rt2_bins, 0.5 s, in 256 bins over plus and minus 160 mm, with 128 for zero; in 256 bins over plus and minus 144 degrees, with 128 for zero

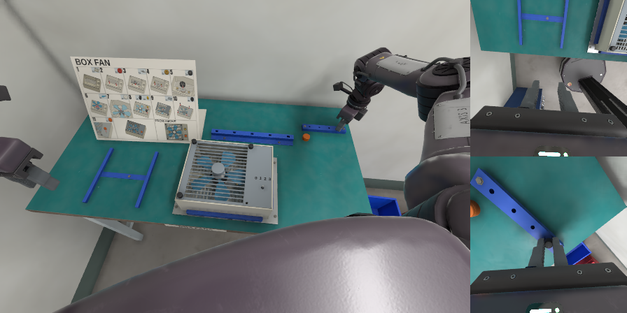R 493 -599 30, 0 0 -100, 43 -90 0, 14. L 397 282 297, 0 0 -100, -42 -91 -1, 33. Base. Camera 121 -23 652, 51 -17 -85, -32 -95 0

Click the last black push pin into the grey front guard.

0 126 133 197 128 128 128 255 128 128 128 128 128 128 178 128 128 128
